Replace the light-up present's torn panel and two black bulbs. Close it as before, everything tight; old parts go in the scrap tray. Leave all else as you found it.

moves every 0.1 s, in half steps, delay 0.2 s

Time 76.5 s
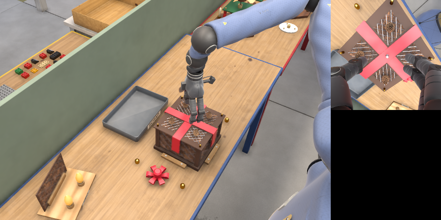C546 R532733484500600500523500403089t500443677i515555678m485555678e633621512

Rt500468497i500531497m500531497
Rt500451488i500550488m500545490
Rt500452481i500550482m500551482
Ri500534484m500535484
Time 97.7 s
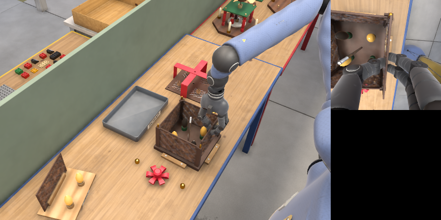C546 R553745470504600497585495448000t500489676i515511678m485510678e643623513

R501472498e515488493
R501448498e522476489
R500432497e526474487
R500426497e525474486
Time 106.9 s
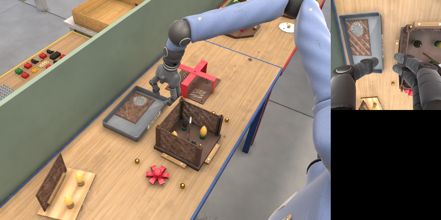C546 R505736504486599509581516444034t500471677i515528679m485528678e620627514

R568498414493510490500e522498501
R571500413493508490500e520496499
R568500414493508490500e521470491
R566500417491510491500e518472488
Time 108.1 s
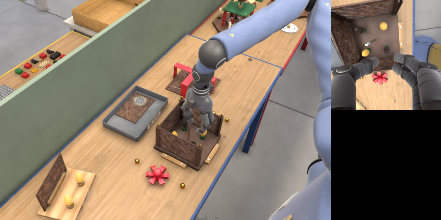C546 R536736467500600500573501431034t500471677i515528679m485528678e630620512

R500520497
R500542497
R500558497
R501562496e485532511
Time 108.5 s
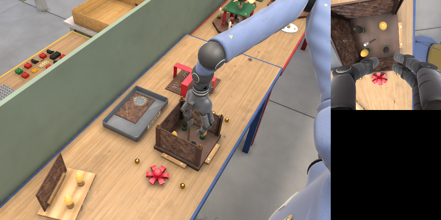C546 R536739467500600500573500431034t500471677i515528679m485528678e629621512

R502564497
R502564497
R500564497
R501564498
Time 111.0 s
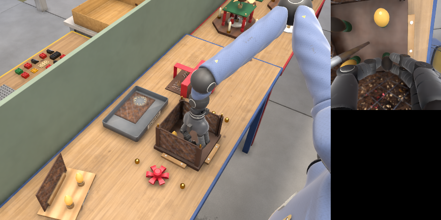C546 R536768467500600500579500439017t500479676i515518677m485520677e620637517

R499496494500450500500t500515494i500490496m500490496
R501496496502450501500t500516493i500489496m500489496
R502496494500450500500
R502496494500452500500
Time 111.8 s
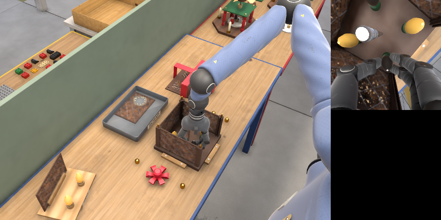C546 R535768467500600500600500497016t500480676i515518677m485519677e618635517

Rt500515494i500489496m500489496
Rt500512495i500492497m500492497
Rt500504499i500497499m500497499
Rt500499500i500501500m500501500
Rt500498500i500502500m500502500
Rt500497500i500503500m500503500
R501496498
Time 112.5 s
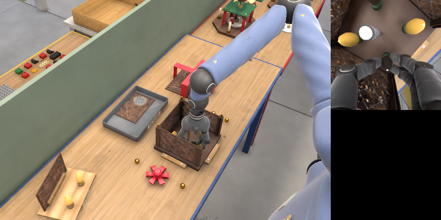C546 R535768466500600500600500498019t500478676i515519678m485521678e618635517

R501496498500504500500m500501500
R500498500500520500500i500502500
R500498500500540500500t500499500m500501500e508506503
R501498498500548500500i500502500
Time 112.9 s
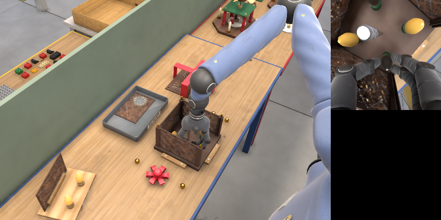C546 R536768466500600500600500495024t500476676i515522677m485523678e618635517

R500496497500546500500t500499500
R494496501500530500500t500499500m500501500
R491496506
R501496513
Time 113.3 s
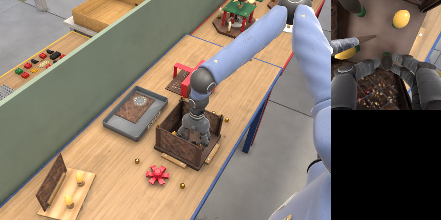C546 R535768467500600500593500464026t500475676i515524678m485524678e619636517

R515496518m500499500
R526498508m500497500e532502503
R526498494
R512496484
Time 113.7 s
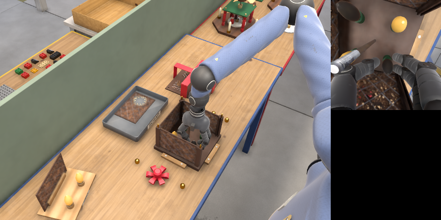C546 R537768470500600499592500462029t500474676i515524678m485527678e622637518

R494496481
R486498475
R490498473
R497498473t500503500
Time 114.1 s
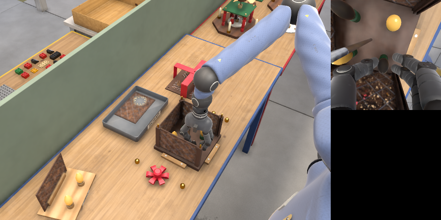C546 R538768467500600500592500462030t500472677i515524678m485524678e623636517

R498498474
R489498488t500505499
R480498503
R485498518
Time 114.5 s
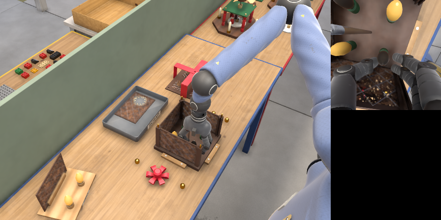C546 R536768463500600500592500462030t500472677i515524678m485524678e618636517

R495496528t500499500
R508496530e528504502
R520494524i500497500e535502503
R527496510
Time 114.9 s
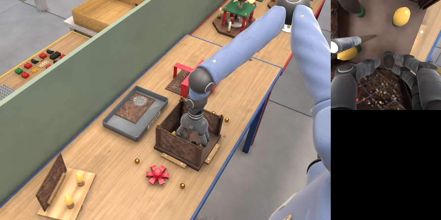C546 R535768468500600499592500462029t500475676i515525678m485527679e619636517

R526496494
R510498483
R492496480
R487498476
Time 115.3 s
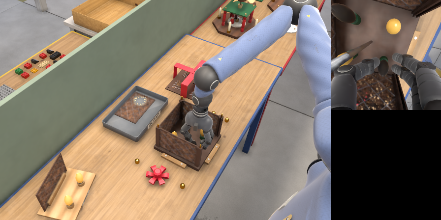C546 R539767469500600499592500462030t500472677i515524678m485525678e624637518

R491498474i500501500
R497498473t500503499
R498498474
R489498485t500504499
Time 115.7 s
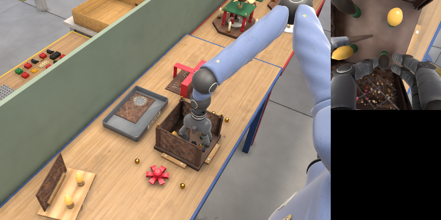C546 R537767464500600500592500462031t500471677i515525678m485525678e619636517

R480498501t500505499e483496496
R485498518
R495498531t500499500
R510498531i500497499
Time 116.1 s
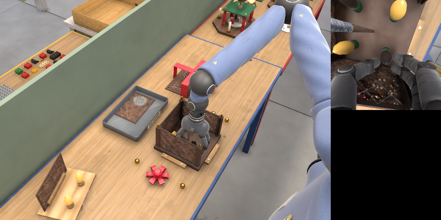C546 R534767464500600500593500462028t500475676i515526678m485525678e616635516

R520496524i500496499
R526496508
R526496494i500499500
R510496483
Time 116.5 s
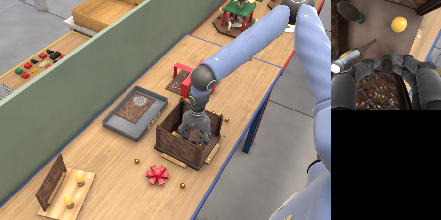C546 R537767470500600499593500462029t500474676i515525678m485527679e622636517

R492496480
R486498475t500502500
R490498473
R497498473t500503499e481498496
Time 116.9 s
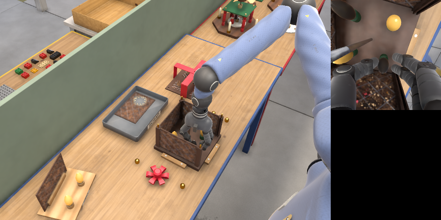C546 R538767467500600500592500462030t500472677i515524678m485525678e623636518

R498498474t500504499e485494497
R489498488t500505499e485498497
R480498503e488504499
R485498518
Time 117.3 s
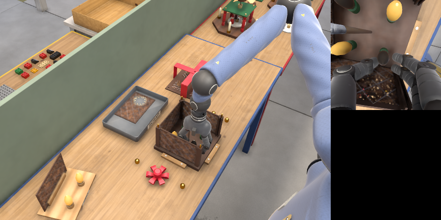C546 R536767463500600500593500462029t500472677i515524678m485525678e618635517

R493498527t500499500
R501498520
hold
Rt500499500i500497499
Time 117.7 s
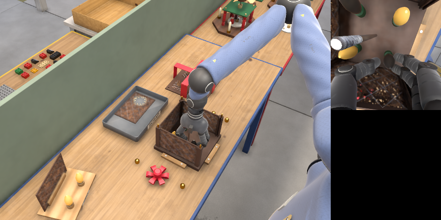C546 R534767467500600499593500462028t500475676i515527679m485525678e618635517

Ri500497499
R500498500i500496499
R509496509m500498499
R517494517
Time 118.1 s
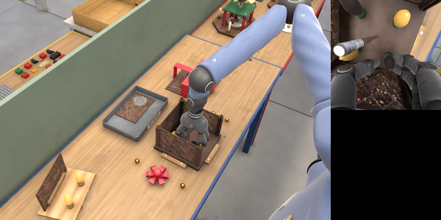C546 R534767467500600499593500462029t500474677i515526678m485526679e618635517

R527494510i500499500
R526494494i500501500m500496499
R510496483
R493496478m500499500
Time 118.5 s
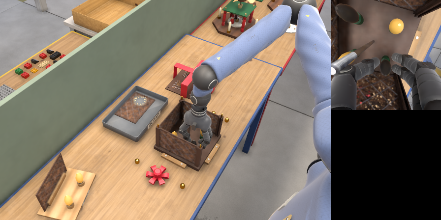C546 R538767470500600499592500462028t500474677i515523678m485525678e623636518

R487498476m500501500
R490498476t500503499
R497498473e482494495
R498498474t500504499e483494496
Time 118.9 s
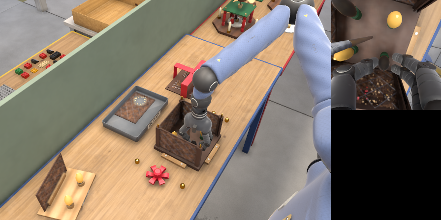C546 R537767465500600500592500462030t500472677i515524678m485524678e620636517

R489498488e485498497
R479498502t500505499e488502499
R485498518e503508502
R496496527500504500500t500499500
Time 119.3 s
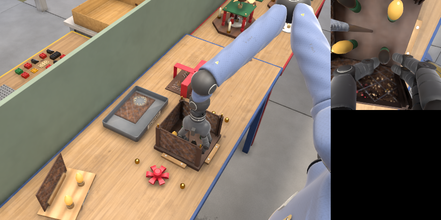C546 R535767463500600500593500462027t500474676i515524678m485525678e617634516

R507496517502520501500i500497500
R510498502502538501500
R508496496501548498500
R503496495501546498500
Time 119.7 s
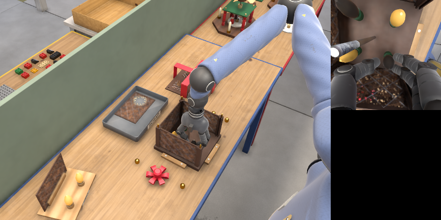C546 R535767467500600500588500453028t500475676i515525678m485525678e619635517

R501498496500530500500
Re504502501
hold
hold
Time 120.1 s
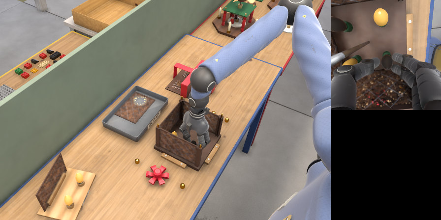C546 R536767467500600500572500431028t500474676i515524678m485525678e620636517

Rt500503500i500495500m500496500
Rt500504500
Ri500495500m500496501
Rt500504500i500499499m500496500
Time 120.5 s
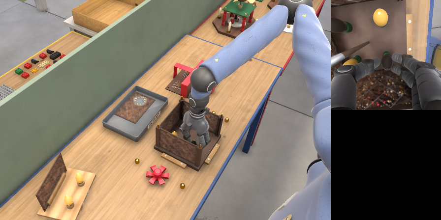C546 R536767467500600500573500431024t500476676i515522678m485523678e620636517

Rt500499501m500495500
Rt500503499i500496499m500498499
Rt500506497i500493498m500496498
hold
R500496497500496500500t500506498m500495498
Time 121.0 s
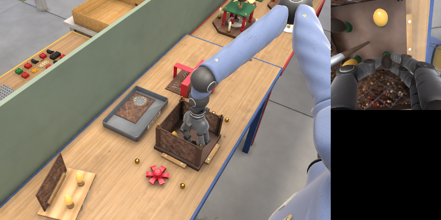C546 R536767467500600500573500431019t500478676i515520678m485520678e620636517

R500496497500472500500i500494499
R501496496502448501500
R501494496502436501500t500506498e500496497
R501494496500434500500t500508497i500494498m500494498
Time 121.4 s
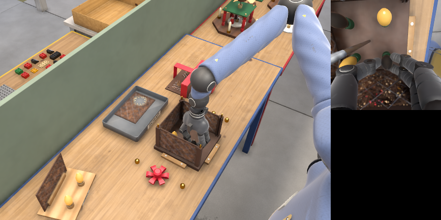C546 R536767467500600500581500442018t500479676i515519678m485520678e620636517

R500496497500434500500t500509497i500493498
R500494497500438500500m500494498e504498501
R501492496500460500500
R501488496
